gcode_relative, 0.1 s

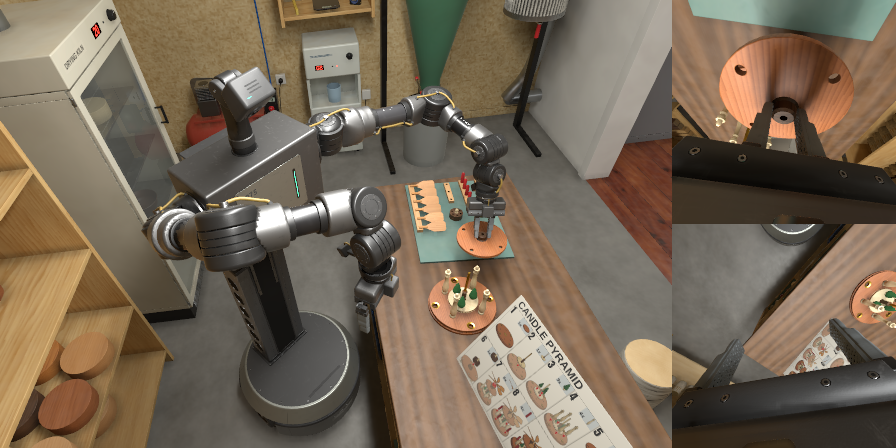R 520 -44 422, 0 0 -100, -26 97 0, 110. L 501 513 189, 22 -26 -94, 79 62 1, 29. Base. Camera 867 -446 1219, -53 47 -71, 72 69 -8

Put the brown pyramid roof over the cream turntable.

T2 G91 G1 X6.7 Y-21.0 Z9.8 A-0.1 B0.1 C0.3 S0.0
